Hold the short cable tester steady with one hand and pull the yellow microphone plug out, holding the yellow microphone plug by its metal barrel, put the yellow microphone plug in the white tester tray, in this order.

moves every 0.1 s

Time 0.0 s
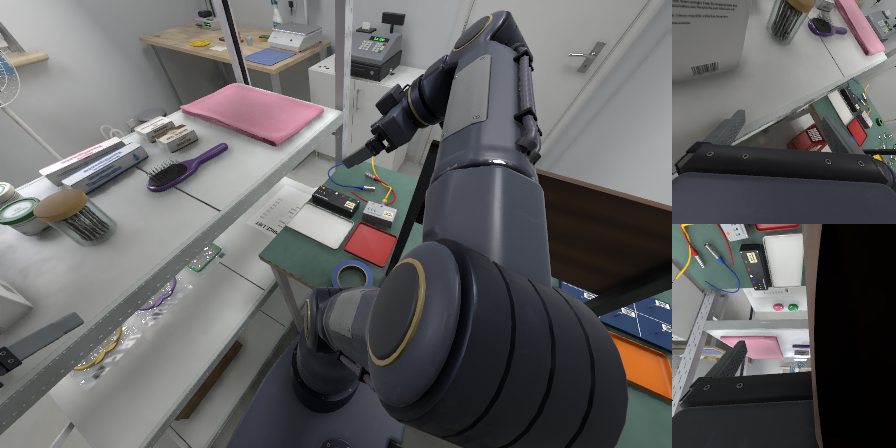C551 R513567355445573540449509414110e518536258 L399589271497564577585461535110e448535166

R500500500500500500460
R498500503500498499460 L506498506501502500500
R494500508499496497460 L516496515502506501500
R490502514499494494500 L527493526504511502500
R488504519498491492460 L536492535505514502500
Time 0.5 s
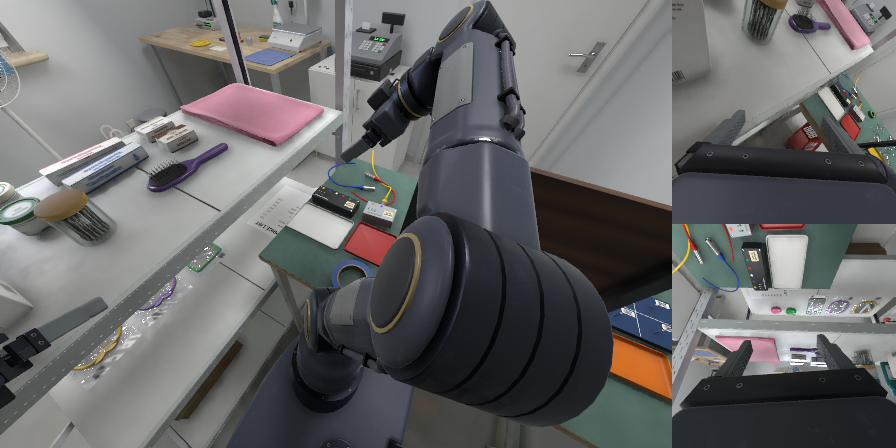C551 R509568359447577536456511411086e519535263 L407587279505561579589461524110e446535168

R488505521498489491460 L541494539505516502500
R489507522498488490460 L543496541506517502500
R491510521498487490468 L544498541507518502500
R493512521498487490500 L544500540508518502500
R497515520498486490500 L544504540508518502500
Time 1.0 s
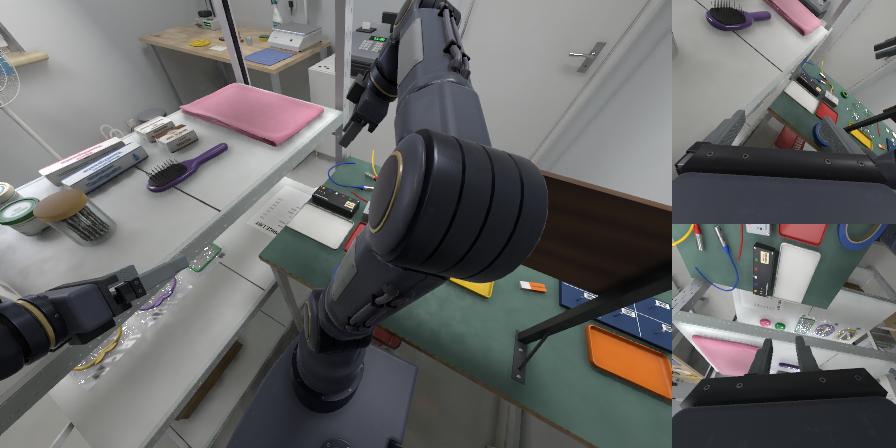C551 R505573370456587521479513403032e520532279 L430587301528552580593464491110e439533181

R499517518498485490500 L542508538508517502500
R503520517498485490500 L541512537508517502500
R506523516498484490500 L542516536508517503500
R510526515498484490500 L540519534508515503500
R513528513498483490500 L540523533508514502500
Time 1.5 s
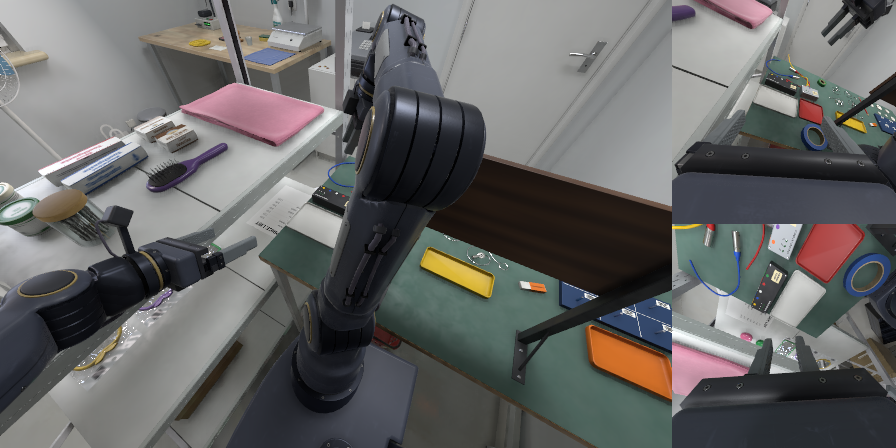C551 R508585379469595505510509401032e518532296 L452595320550544575587472459110e428536203

R515529511498483491500 L538526531508513502500
R518531510499482492500 L538529530507513502500
R520532508499482492500 L537530528507511502500
R522533507499483492500 L538531527507509502500
R523533506500483493500 L538532526507507502500
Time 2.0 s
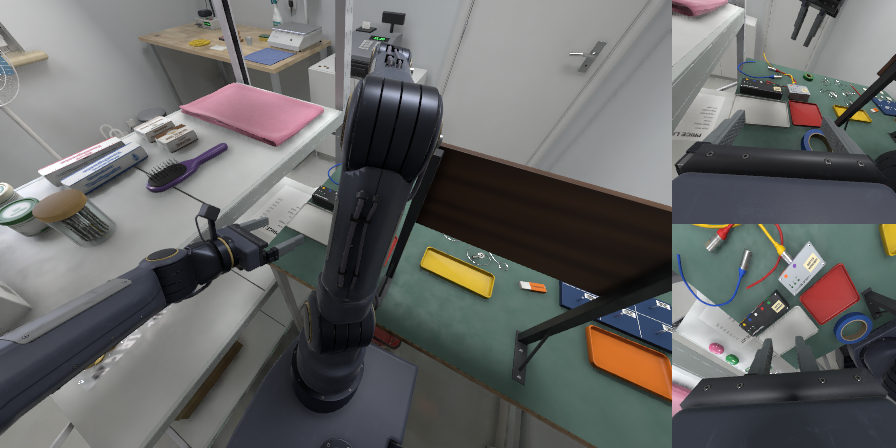C551 R518603384483598495542503410032e514534309 L472611336563537568577481439110e418548228

R525534505501483493500 L539532526506506503500
R524533504501483493500 L539531526505505503500
R523531504501483494500 L539529526505503503500
R522530504502483495500 L540528525505501503500
R522529503502484495500 L542526526504500503500
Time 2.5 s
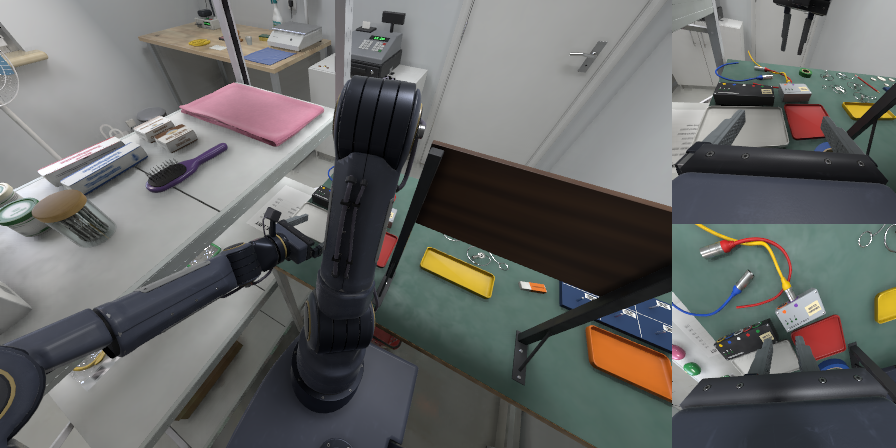C551 R530620387496600494569498427032e512537318 L494627350566534567574491433110e416568251

R520527503503485495500 L545523527503499503500
R518523503503485496500 L546519527503498503500
R515521503503486497500 L545515527503497502500e512569534
R513519504504487497500 L543512528502496502500
R511517504504488497500 L545508527502495503500
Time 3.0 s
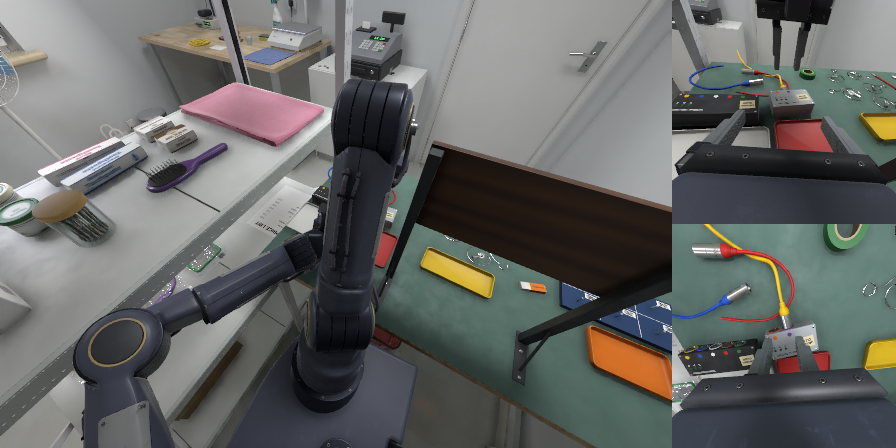C551 R538633390503600499585497448032e512539323 L518636365561535571576497436110e424596269

R509513503504489497500 L544506526502494503500
R506509503503491498500 L536503522501495502500
R503506502502493499500 L527501516501496501500
R502503501502496499500 L516498510
hold
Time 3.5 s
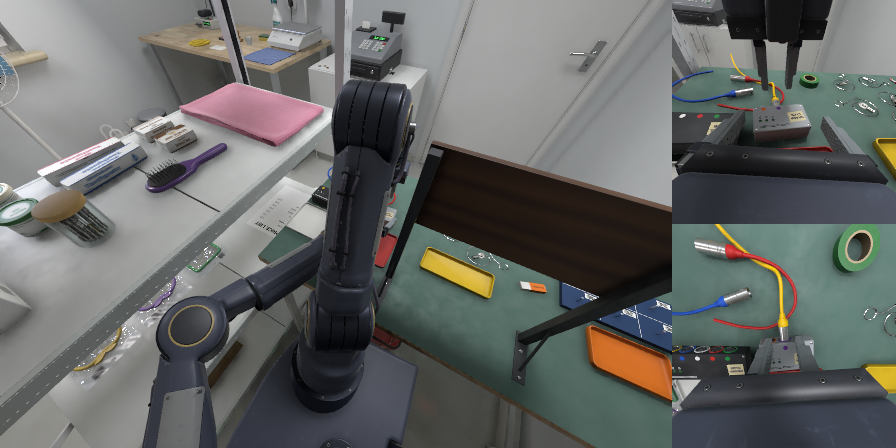C551 R540637391506600504591496459032e512540325 L533638374556536575580500441110e443603277

L501498500
hold
hold
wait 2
R500499498 L500498498
L500498497
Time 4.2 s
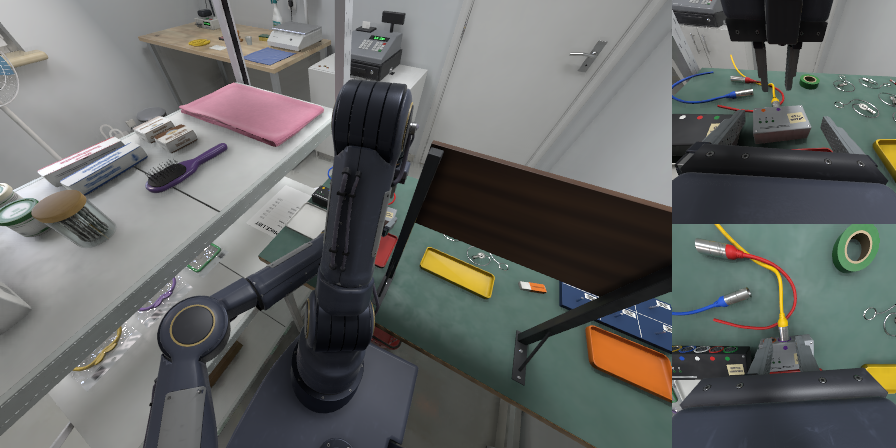C551 R540637391506600504591496458032e512540324 L533637374556535575580500441110e443603277

hold
hold
R500500498 L501501499500499500500
R500507499 L503505501500496500500
R501514499 L505509504500494501500
